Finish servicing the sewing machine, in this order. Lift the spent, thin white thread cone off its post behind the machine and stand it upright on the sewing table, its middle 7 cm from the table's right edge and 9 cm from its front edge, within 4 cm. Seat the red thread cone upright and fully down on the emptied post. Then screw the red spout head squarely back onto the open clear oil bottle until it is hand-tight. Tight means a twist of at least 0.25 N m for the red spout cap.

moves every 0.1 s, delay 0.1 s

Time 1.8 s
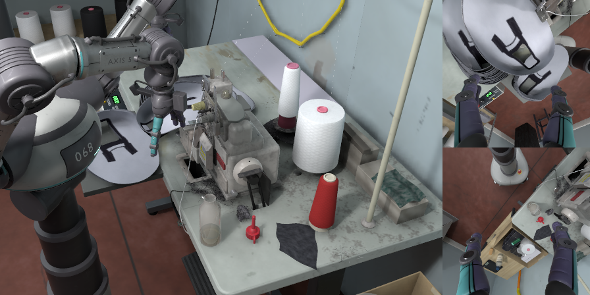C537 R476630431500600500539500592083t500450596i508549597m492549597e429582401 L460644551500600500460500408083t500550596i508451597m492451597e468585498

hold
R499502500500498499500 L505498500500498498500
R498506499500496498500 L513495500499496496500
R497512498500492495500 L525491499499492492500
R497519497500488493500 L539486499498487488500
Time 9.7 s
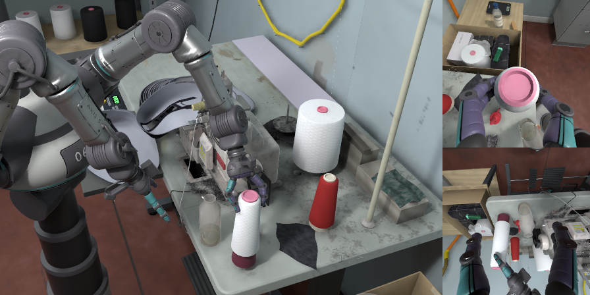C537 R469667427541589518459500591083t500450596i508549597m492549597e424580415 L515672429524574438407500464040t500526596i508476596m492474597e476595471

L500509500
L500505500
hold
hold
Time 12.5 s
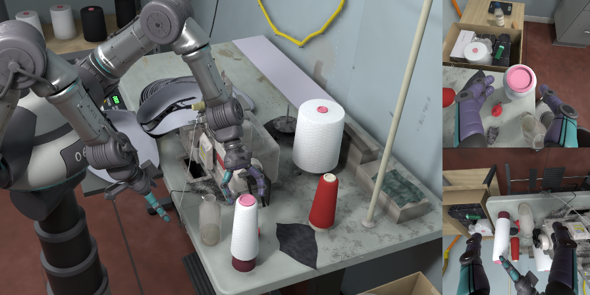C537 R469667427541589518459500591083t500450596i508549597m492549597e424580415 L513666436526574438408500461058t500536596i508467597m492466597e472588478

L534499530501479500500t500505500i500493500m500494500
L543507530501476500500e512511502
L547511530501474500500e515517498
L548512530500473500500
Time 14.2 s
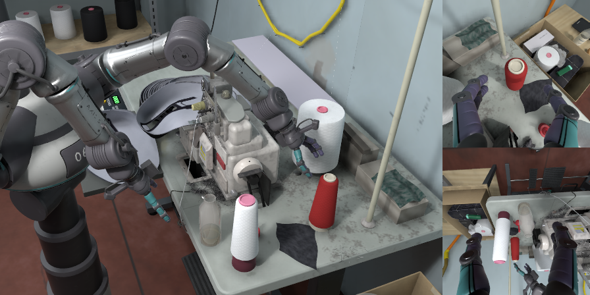C537 R469667427541589518459500591083t500450596i508549597m492549597e424581415 L554674463560576474460500408066t500538596i508461597m492460598e485608474

L514521495t500498499i500503499m500502499
L515522495i500504500m500504500
L513519494t500498500i500504500m500504500
L511515495t500498500i500503500m500505500
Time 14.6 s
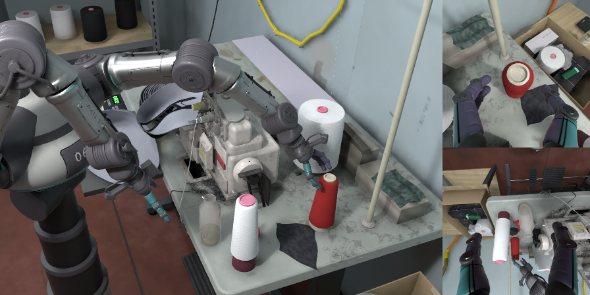C537 R469667427541589518459500591083t500450596i508549597m492549597e424581415 L560683461560576475461500408060t500536596i508465597m492463597e488621471

L507509497499500499500t500498500
Lt500496500i500504500m500503500
L500500500t500488500i500510500m500509500
Lt500499500i500501500m500501500
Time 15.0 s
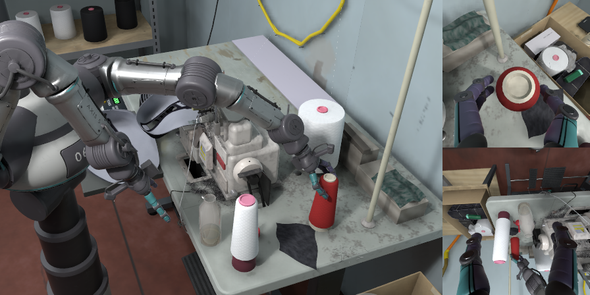C537 R469667427541589518459500591083t500450596i508549597m492549597e424581415 L563686460561575474461500408053t500533596i508469597m492468597e489625471

Lt500499500i500501500m500503500
Lt500501500i500502500m500504500
Lt500498500i500505500
Lt500497500m500505500
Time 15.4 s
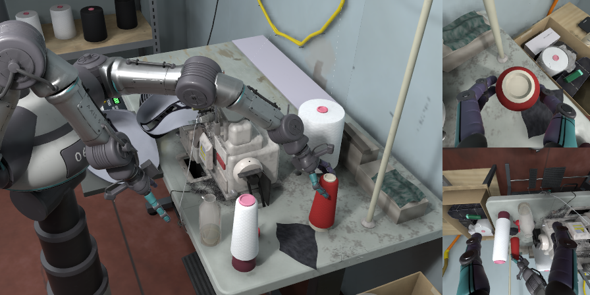C537 R469667427541589518459500591083t500450596i508549597m492549597e424581415 L562686460561575474461500408046t500530596i508472597m492473597e489625471

Lt500496500i500505500m500505500
Lt500501500i500505500m500500499
Li500502500
L500500500t500491499i500505499m500506499
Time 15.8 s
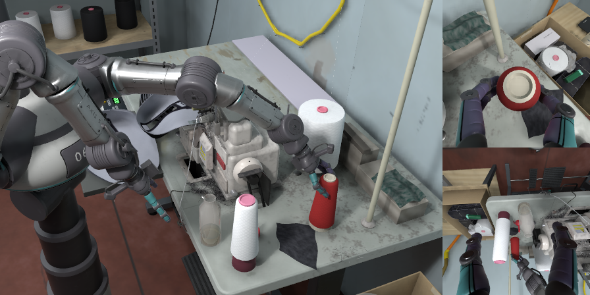C537 R469667427541589518459500591083t500450596i508549597m492549597e424581415 L562686460561575474461500408044t500530596i508477597m492474597e489625471

Lt500481496i500511497m500513498
Lt500475494i500515496m500517497
Lt500478494i500516496
Lt500477494i500517496m500518496
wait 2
L496492502501500502500
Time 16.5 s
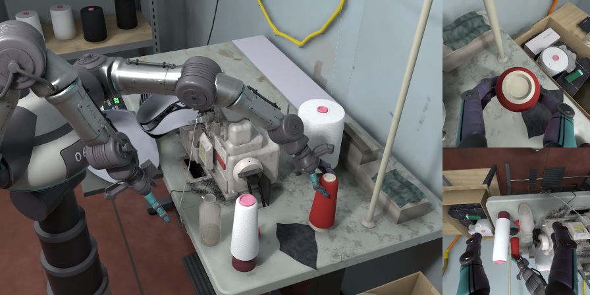C537 R469667427541589518459500591083t500450596i508549597m492549597e424581415 L563686460561575474461500408039t500527596i508477597m492475596e489625471

L492483504502500504500
L488471506503500506500
L485462509503500506500
L485452513502498504500
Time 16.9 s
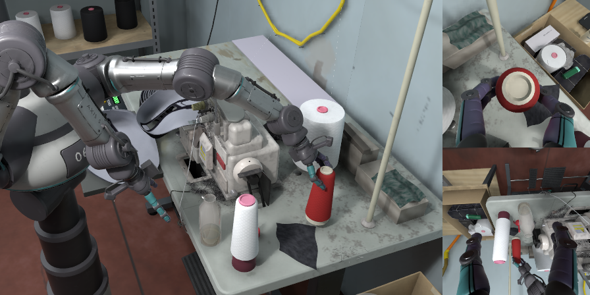C537 R469667427541589518459500591083t500450596i508549597m492549597e424581415 L559678462556580477461500408039t500527596i508477597m492475596e486614469

L486445516501496502500e481460494
L487442517500495500500e480464495
L488442518500495500500
L489443522500495500500
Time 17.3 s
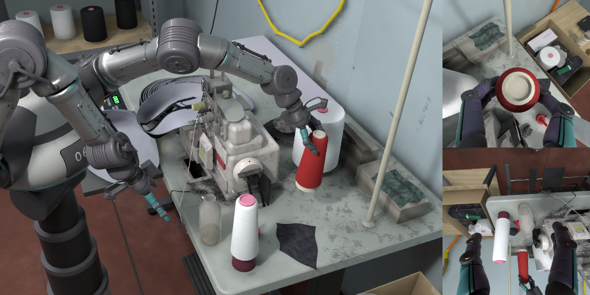C537 R469667427541589518459500591083t500450596i508549597m492549597e424581415 L553655469555581480466500406039t500527596i508477597m492475596e477598467

L489446528500494500500
L490454537500491500500
L491462545500488500500
L494474553500485500500
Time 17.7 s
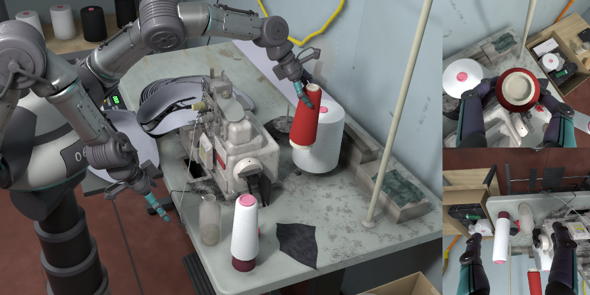C537 R469667427541589518459500591083t500450596i508549597m492549597e424581415 L548634482557581487477500403039t500527596i508477597m492475596e471589472

L496484558500482500500
L497492560500481500500
L498497560500482500500e511506521
L498500561500483500500
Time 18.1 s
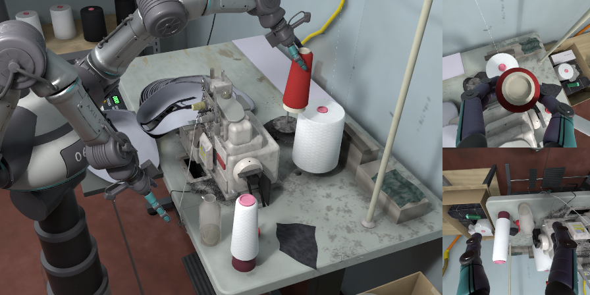C537 R469667427541589518459500591083t500450596i508549597m492549597e424580415 L547627507559581502503500400039t500527596i508477597m492475596e474589481

L499501561500483500500
L499504560500482500500
L500511559501482500500
L503524552501484500500
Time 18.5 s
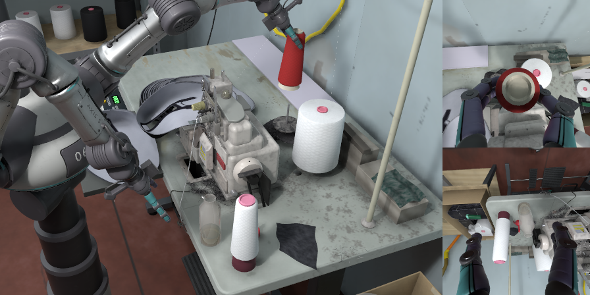C537 R469667427541589518459500591083t500450596i508549597m492549597e424580415 L546629534556581516528500404039t500527596i508477597m492475596e479595494

L506536544500486500500
L508543531500490500500
L508544519500494500500
L507535510500496500500
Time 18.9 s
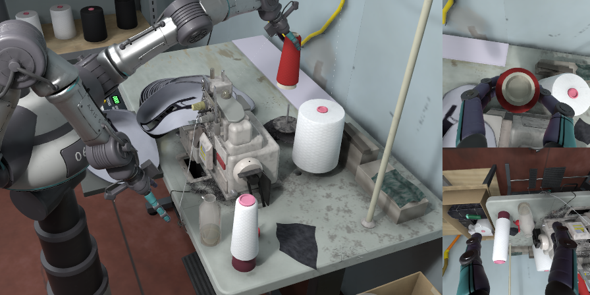C537 R469667427541589518459500591083t500450596i508549597m492549597e424580415 L549645551552581526545500411039t500527596i508477597m492475596e484609504

L504523506500497500500
L502511503
hold
hold
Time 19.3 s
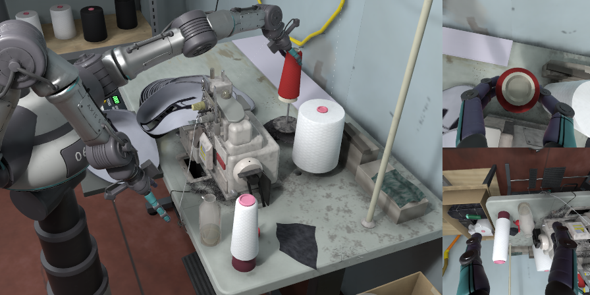C537 R469667427541589518459500591083t500450596i508549597m492549597e424580415 L551654553551581528548500412039t500527596i508477597m492475596e485614506

hold
hold
hold
L500499499
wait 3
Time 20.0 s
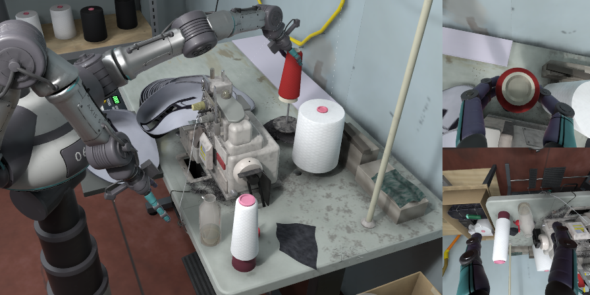C537 R469667427541589518459500591083t500450596i508549597m492549597e424580415 L551654553551581528548500412039t500527596i508477597m492475596e486614506

L499507499502500498500
L498515499503500496500
L498523499502500497500
L499527499501500498500
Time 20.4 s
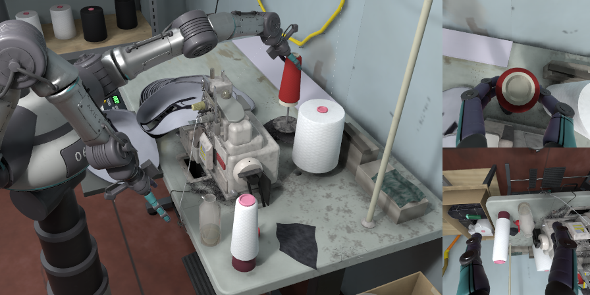C537 R469667427541589518459500591083t500450596i508549597m492549597e424580415 L550659552554579530548501412039t500527596i508477597m492475596e486614504

L499530500
L499529500e504516501
L499524500
L500518500
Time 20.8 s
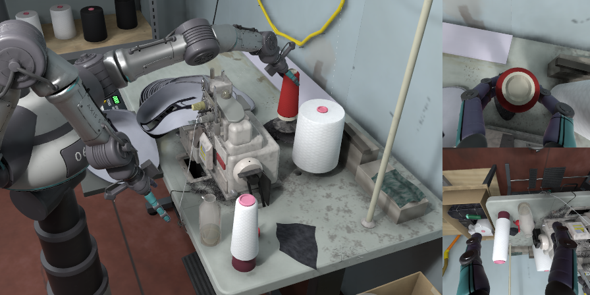C537 R469667427541589518459500591083t500450596i508549597m492549597e424580415 L550671552554578531548501412039t500527596i508477597m492475596e487618504

L500513500
L499510500
L499505500
hold
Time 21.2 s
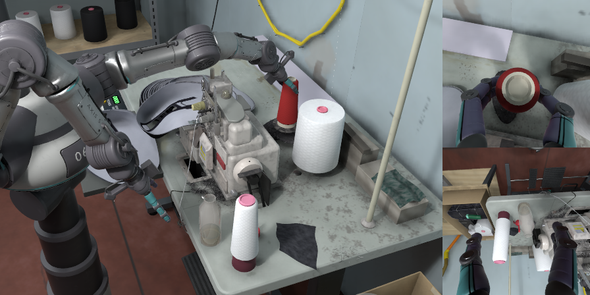C537 R469667427541589518459500591083t500450596i508549597m492549597e424580415 L550676553554578531548501412039t500527596i508477597m492475596e488622505

hold
L500499500500502500500t500483496i500513497m500514497
L500499500500503500500t500494499i500505499m500505499
Lt500501500i500499500m500499500
hold
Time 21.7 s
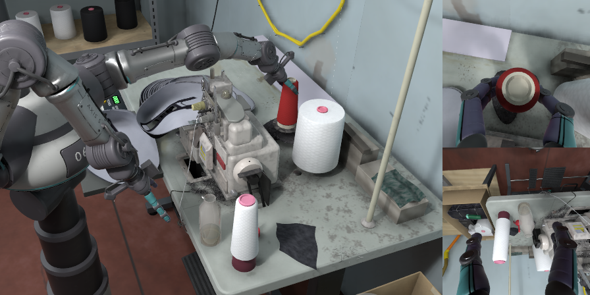C537 R469667427541589518459500591083t500450596i508549597m492549597e424580415 L550676553555578529546501411041t500528596i508477597m492475596e487622506

Li500499500m500499500
Lt500501500i500499500m500499500
Lt500502500i500497500m500497500
Lt500507500i500492500m500494500
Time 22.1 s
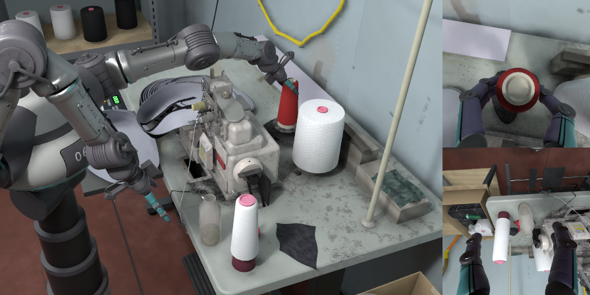C537 R469667427541589518459500591083t500450596i508549597m492549597e424580415 L550676553555578529546501411045t500530596i508475597m492473596e487622506

R500500500 L499496499t500509500i500489500m500491500
R500501500501500499500 L497489498499500501500t500506500
R501503501501499498500e501503506 L495477497499501503500t500499500i500498500m500499500
R501504501501499498500e503504504 L491462496498501504500t500501500i500498500m500498500
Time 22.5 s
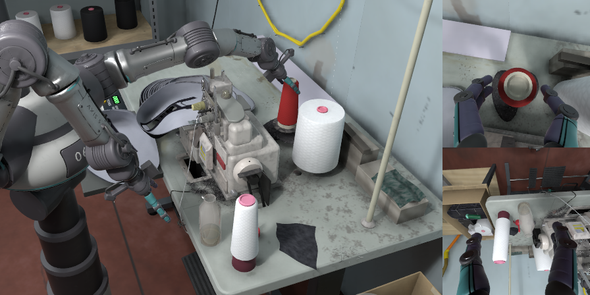C537 R470668427542588519459500591083t500450596i508549597m492549597e424581417 L549671552554579528545501411060t500537596i508465597m492465597e487618505

R502505502502498497500e505504502 L489452491497501506500
R502506502503498497500e508504499 L487448483496502507500i500497500m500497500
R503507503503498496500t500501500i500499500m500499500e511505495 L487455471496501508500
R504508503503498495500e513506493 L489470456496498508500
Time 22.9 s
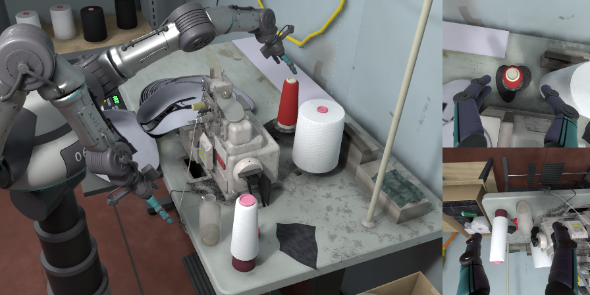C537 R471670428546586524457498590083t500450596i508549597m492549597e428583417 L544651544546586523543500410063t500538596i508463597m492463597e484604497

R504510503503497494500t500502501e514508493 L491485445496496507500
R504511503503497494500t500501500e516511493 L492496440496495506500
R505512504503497494500t500502501i500499501m500499501e517512492 L493502439496496506500
R505512504504496493500t500507502i500495502m500495502e517514492 L494504439496496507500
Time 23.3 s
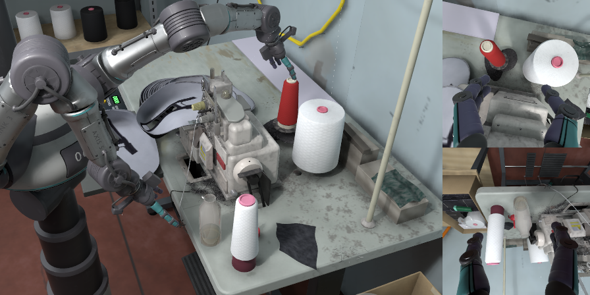C537 R473675430552580529453498588083t500452597i508548597m492548597e435587413 L540648520537591520549500413064t500538596i508463597m492463597e481599478

R505512504504496493500t500500499i500499500m500499500e517516492 L493504439496496507500
R505512504504497493500t500505501i500496501m500496501e517517491 L490505439497496506500
R505512504504497493500t500497499i500502499m500502499e517518491 L487506440496497507500i500501500m500501500
R505513504504496493500t500501500i500500499m500500499e516519491 L485506441495497507500
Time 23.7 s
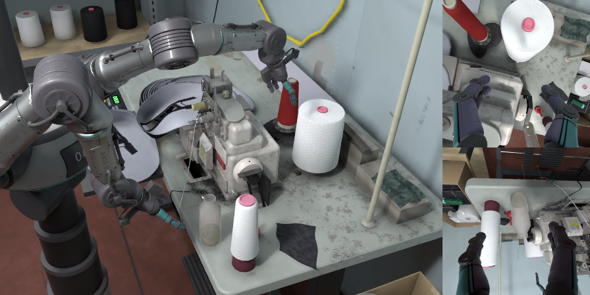C537 R475680431558573537448498585078t500456597i508545598m492545598e442595410 L536650493527595517554500416063t500538596i508463597m492463597e476601461

R506513504504496493500t500506501i500496501m500496501e515520491 L483507442495498508500t500498500i500499500e483500475
R505512504504497493500t500499499i500501499m500501499e514521491 L480509443495498508500t500499500i500501500m500501500e482493483
R505512505505497493500t500503500i500498500m500498500e513521490 L478512445494498508500t500498500i500502500m500502500e484490490
R505512504504497493500t500496499i500502499m500502499e512522490 L477518448494498509500t500495500i500504500m500505500e489492495
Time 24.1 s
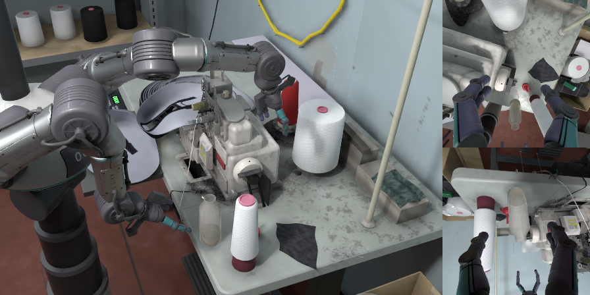C537 R478686433563564544444498583076t500457597i508544598m492544598e448604406 L528655469515598510557500418061t500537596i508464597m492464597e469599452

R505512504504497494500t500498499i500501499m500501499e510521490 L480528454494499509500t500501500i500501500m500501500e496497499
R504511504503497494500t500497499e508520490 L484540462495499507500t500499500i500502500m500502500e505504502
R504510504503497495500t500499499e507519490 L488550473496498505500t500501500i500501500m500499500e514511506
R503508503503497496500e505516490 L492556484497499504500e521518510
